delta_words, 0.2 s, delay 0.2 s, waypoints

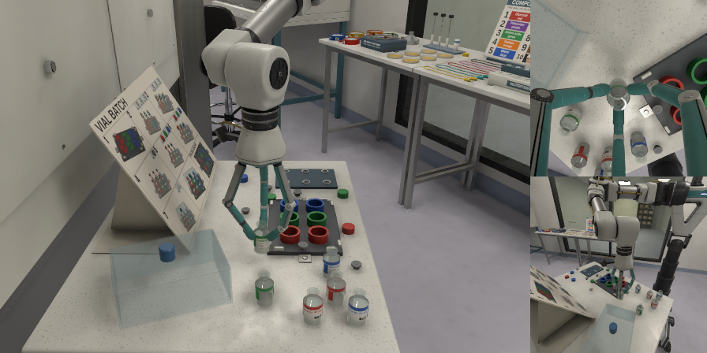R -11 465 713, 0 100 0, 91 0 42, 24, tips 0 -19 199, 16 10 200, -16 9 199. Base. Camera 536, -1 45 90, 100 1 0

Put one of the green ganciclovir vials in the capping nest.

R right 56 up 7 away 122 tipaway 0 close 14t500510498i488493496m511494496 B500501500
